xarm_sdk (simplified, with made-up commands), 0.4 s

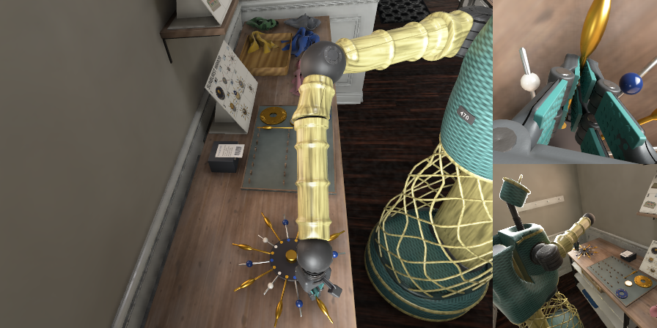R 730 246 39, 0 0 -100, 97 25 0, 4. Camera 869 554 966, -4 -68 -73, -97 20 -13
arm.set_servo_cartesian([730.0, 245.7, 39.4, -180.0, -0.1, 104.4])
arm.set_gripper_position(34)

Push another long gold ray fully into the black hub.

arm.set_servo_cartesian([731.3, 237.3, 39.2, -179.9, 0.0, 104.4])
arm.set_gripper_position(0)
